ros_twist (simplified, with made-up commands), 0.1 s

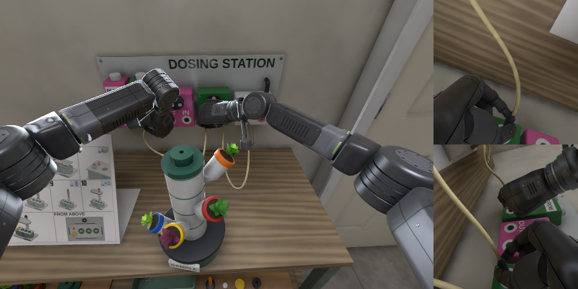R 689 35 193, 64 21 -73, -5 97 24, 2, tips 15 35 124, 16 59 125, 7 45 62, -10 43 56, -22 42 50. L 679 234 192, 56 73 -39, -1 48 87, 2, tips 15 -35 124, 16 -59 125, 7 -45 63, -10 -43 56, -22 -42 51. Base. Head 0 33. Camera 125 0 549, 79 0 -61, 0 -100 0

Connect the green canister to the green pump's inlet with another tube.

right_twist: {linear: {x: -0.003, y: 0.005, z: -0.001}, angular: {x: 0.00, y: 0.00, z: 0.00}}
right_gripper: {position: 0.000}
right_thumb: {thumb_x: 0.000, thumb_y: 0.000, thumb_z: 0.000}
right_index: {index_x: 0.000, index_y: 0.000, index_z: 0.000}
right_middle: {middle_x: 0.000, middle_y: 0.000, middle_z: 0.000}
right_ring: {ring_x: 0.000, ring_y: 0.000, ring_z: 0.000}
right_little: {little_x: 0.000, little_y: 0.000, little_z: 0.000}
left_twist: {linear: {x: 0.000, y: 0.000, z: 0.000}, angular: {x: 0.00, y: 0.00, z: 0.00}}
left_gripper: {position: 0.000}
left_thumb: {thumb_x: 0.000, thumb_y: 0.000, thumb_z: 0.000}
left_index: {index_x: 0.000, index_y: 0.000, index_z: 0.000}
left_middle: {middle_x: 0.000, middle_y: 0.000, middle_z: 0.000}
left_ring: {ring_x: 0.000, ring_y: 0.000, ring_z: 0.000}
left_little: {little_x: 0.000, little_y: 0.000, little_z: 0.000}
cmd_vel: {linear: {x: 0.000, y: 0.000}, angular: {z: 0.00}}
head: {pan: 0.00, tilt: 0.00}
